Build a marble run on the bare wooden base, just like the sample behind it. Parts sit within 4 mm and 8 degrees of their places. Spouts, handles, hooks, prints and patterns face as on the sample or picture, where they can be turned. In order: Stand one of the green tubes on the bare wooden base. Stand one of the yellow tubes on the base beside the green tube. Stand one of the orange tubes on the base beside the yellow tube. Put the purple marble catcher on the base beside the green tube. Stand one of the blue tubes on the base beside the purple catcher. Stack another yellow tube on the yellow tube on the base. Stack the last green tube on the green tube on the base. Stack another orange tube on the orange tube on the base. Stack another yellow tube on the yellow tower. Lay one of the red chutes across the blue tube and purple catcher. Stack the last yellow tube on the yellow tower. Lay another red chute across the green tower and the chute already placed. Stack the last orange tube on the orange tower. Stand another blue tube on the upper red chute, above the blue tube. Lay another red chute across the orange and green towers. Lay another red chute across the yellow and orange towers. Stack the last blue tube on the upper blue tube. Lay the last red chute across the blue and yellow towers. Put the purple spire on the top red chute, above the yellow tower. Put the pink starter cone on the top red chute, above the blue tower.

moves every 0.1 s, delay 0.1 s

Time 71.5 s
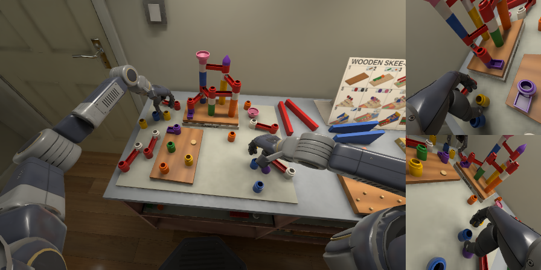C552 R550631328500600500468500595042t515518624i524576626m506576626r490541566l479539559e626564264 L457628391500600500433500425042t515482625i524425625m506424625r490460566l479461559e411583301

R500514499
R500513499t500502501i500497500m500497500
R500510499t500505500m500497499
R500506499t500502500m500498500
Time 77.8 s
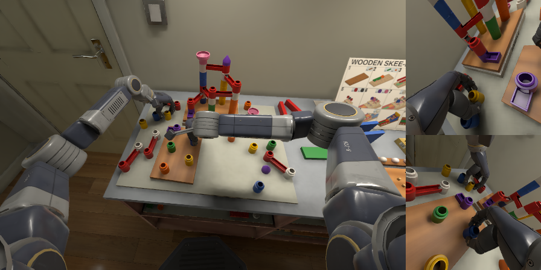C552 R491634351500600501468499595023t516529623i524566625m506567625r489543556l478542551e578573317 L457637391499600500434500425027t516472623i523430624m506430624r490460565l479461558e413587300

Ri498486496 Lt502479493i499511498m500511496r500500497
Lt502477492i499512497m500512496r500500497l500500498
Lt502475491i498514497m499513496l500500498
Lm499514496r500500497l500500498
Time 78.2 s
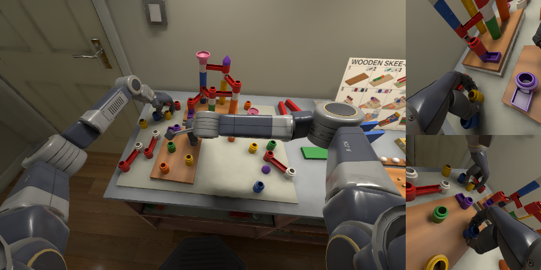C552 R491634351500600501468499595023t516529624i524566625m506567625r489543556l478542551e578573317 L457637391499600500434500425024t516470623i524431625m506431624r490460561l479460555e413587300

Lt503474491i498514497r500499497l500499498
Lt503475491m500512496l500499498
Lt502480493i499511497m500510496l500499498
Lt500488497i500507498m501506498r500499498
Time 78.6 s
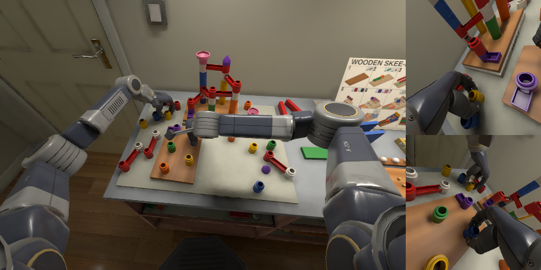C552 R491634351500600501468499595023t516529624i524566625m506567625r489543556l478542551e578573317 L457637391500600500434500425024t516470623i523431625m505432625r490459557l478459552e413587300

Lt500490498i500506499m501505499l500499499
L501500500t500491498m500504499r499499499
L502500500t500491498i499504499r499498500
Lt500492498m500503499
